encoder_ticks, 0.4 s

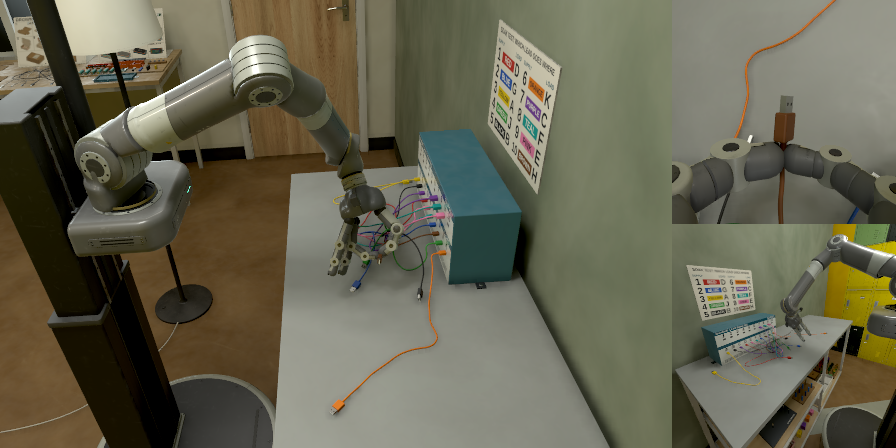R joints 18 59 46 109 113 -92 120, 613 -9 120, 27 -62 -74, -93 4 -37, 0, tips 0 -12 158, 30 116 164, 0 9 161, -30 108 170. Torso joints 890. Base. Camera 510 -1015 893, 0 83 -55, 100 -4 -5
2258,2717,2571,3294,3328,1007,3413,0,0,-12,158,30,116,164,0,9,161,-30,108,170,890,0,0,2048

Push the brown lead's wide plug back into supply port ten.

2254,2685,2556,3408,3154,998,3460,0,0,-6,155,30,110,169,0,-1,155,-30,114,166,890,0,0,2048
